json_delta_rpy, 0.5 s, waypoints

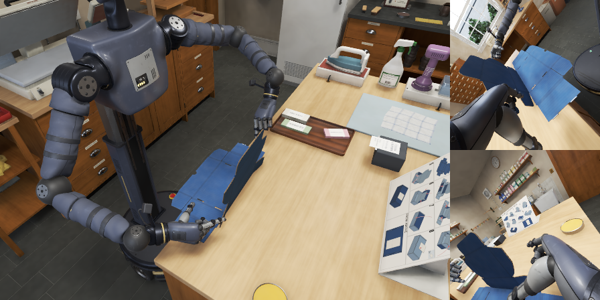R 522 -227 1020, 2 97 -25, 100 -1 5, 72, tips 15 -13 123, 15 105 124, 6 44 75, -10 40 67, -22 39 61. L 484 252 1002, 20 -2 -98, 8 100 0, 70, tips 15 12 123, 15 -102 125, 6 -44 74, -10 -40 66, -22 -39 59. Base. Camera 870 -669 1799, -39 62 -68, 85 52 -1

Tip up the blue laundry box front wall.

{"right": {"position": {"x": -79.1, "y": -31.1, "z": -21.6}, "rotation": {"roll": 7.0, "pitch": 0.4, "yaw": 0.8}, "grip": 0.74, "thumb": {"thumb_x": 0.0, "thumb_y": 0.5, "thumb_z": 0.2}, "index": {"index_x": -0.1, "index_y": 0.2, "index_z": -0.1}, "middle": {"middle_x": 0.0, "middle_y": -0.1, "middle_z": -0.1}, "ring": {"ring_x": -0.1, "ring_y": 0.0, "ring_z": -0.2}, "little": {"little_x": 0.0, "little_y": 0.1, "little_z": -1.8}}, "left": {"position": {"x": -21.8, "y": -64.7, "z": 0.8}, "rotation": {"roll": 0.0, "pitch": 0.0, "yaw": 2.7}, "grip": 0.69, "thumb": {"thumb_x": 0.0, "thumb_y": -3.0, "thumb_z": 0.8}, "index": {"index_x": -0.2, "index_y": -0.1, "index_z": 0.3}, "middle": {"middle_x": 0.0, "middle_y": 0.0, "middle_z": 0.3}, "ring": {"ring_x": -0.2, "ring_y": 0.4, "ring_z": -0.1}, "little": {"little_x": 1.0, "little_y": -0.4, "little_z": 0.4}}}
